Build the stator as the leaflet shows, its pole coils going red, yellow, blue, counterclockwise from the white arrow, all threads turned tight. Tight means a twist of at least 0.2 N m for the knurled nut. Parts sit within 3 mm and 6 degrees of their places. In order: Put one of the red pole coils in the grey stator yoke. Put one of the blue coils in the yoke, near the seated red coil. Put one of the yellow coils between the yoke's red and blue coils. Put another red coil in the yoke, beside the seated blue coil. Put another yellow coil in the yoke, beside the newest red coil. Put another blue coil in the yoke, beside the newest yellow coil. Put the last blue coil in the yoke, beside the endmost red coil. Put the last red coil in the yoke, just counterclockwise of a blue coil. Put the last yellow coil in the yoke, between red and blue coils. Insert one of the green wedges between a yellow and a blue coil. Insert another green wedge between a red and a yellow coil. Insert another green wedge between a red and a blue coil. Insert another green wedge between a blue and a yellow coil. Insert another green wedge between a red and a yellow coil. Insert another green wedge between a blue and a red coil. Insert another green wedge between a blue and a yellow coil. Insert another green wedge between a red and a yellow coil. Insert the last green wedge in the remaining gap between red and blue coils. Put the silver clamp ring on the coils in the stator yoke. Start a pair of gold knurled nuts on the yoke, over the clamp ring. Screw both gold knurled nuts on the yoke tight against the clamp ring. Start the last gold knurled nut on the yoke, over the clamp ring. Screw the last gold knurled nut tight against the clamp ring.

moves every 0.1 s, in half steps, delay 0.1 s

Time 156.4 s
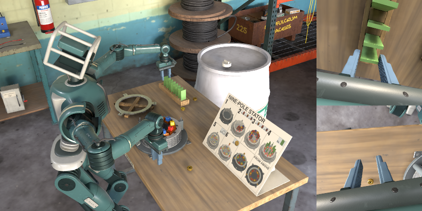C532 R482752537500600500442500581030e436692478 L497763752500600500412500453039e426703729

L500500500500500500492
hold
hold
L500500500500500500504
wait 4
L500482500
L500460500
L500424500e499470497
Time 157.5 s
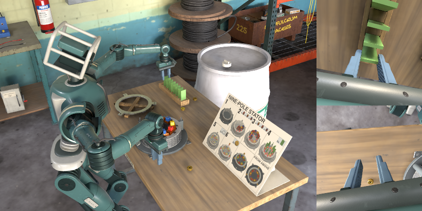C532 R482752537500600500442500581030e436692478 L497762752500600500412500453033e426702729

L500396500e504458493
L503374499e508452486
L499372493e512450484
L495386460502498501500
